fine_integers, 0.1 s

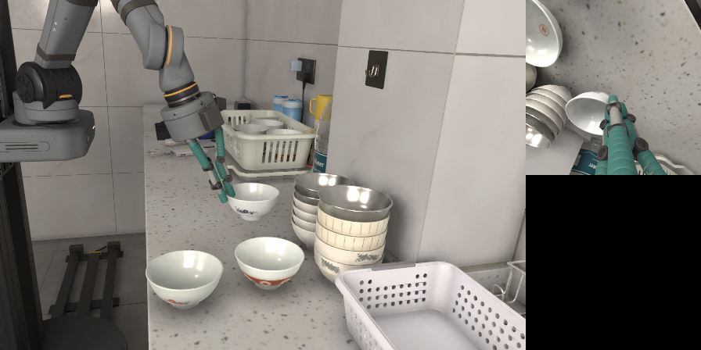R 449 -394 98, 38 -2 -92, -92 3 -38, 6. Camera 301 -1156 394, 27 91 -31, 96 -27 5
44890,-39443,9776,-19759,20496,-4126,629

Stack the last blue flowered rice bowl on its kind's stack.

46390,-34927,12575,-19677,20589,-4144,31
